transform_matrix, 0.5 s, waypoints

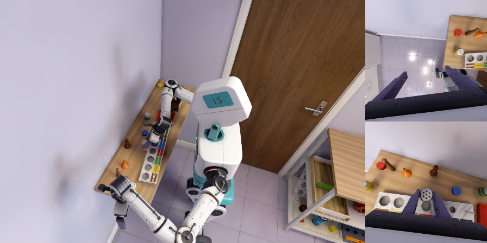R 442 -89 114, 44 -4 -90, -8 -100 0, 41. L 441 370 235, 0 0 -100, 0 -100 0, 128. Base. Camera 258 752 1335, -2 -65 -76, -99 -7 9
right matrix: 0.892 -0.080 0.444 0.442 -0.071 -0.997 -0.037 -0.089 0.446 0.001 -0.895 0.114; gripper: 0.041
left matrix: 1.000 0.002 0.000 0.441 0.002 -1.000 0.000 0.370 0.000 0.000 -1.000 0.235; gripper: 0.128
base: 0.000 0.000 0.000

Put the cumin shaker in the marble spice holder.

right matrix: 0.892 -0.076 0.445 0.421 -0.070 -0.997 -0.030 0.034 0.446 -0.004 -0.895 0.106; gripper: 0.033
left matrix: 1.000 0.002 0.000 0.441 0.002 -1.000 -0.001 0.370 0.000 0.001 -1.000 0.235
